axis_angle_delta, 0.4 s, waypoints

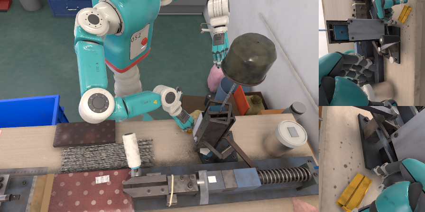R 368 -71 27, -1 17 -99, 100 5 0, 40, tips 10 -3 83, 10 65 83, 4 29 49, -6 26 43, -14 26 39. L 346 121 183, 47 16 -87, -33 94 0, 41, tips 10 -5 82, 14 -56 82, 3 -56 83, -8 -56 80, -18 -57 72. Camera 496 -428 668, -32 46 -83, 77 64 6

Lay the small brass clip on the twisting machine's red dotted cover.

right position: 0.3 0.0 -1.8; rotation: 0.16 -0.94 -0.31 0.1; gripper: 3.7; thumb: 0.0 0.2 -0.1; index: 0.0 -0.2 -0.1; middle: 0.0 0.0 -0.1; ring: 0.0 0.0 0.0; little: 0.0 0.0 0.0
left position: 0.0 0.0 0.0; rotation: 0.93 -0.37 -0.06 0.1; gripper: 4.1; thumb: 0.0 0.0 0.0; index: 0.0 0.0 0.0; middle: 0.0 0.0 0.0; little: -0.1 0.0 0.0
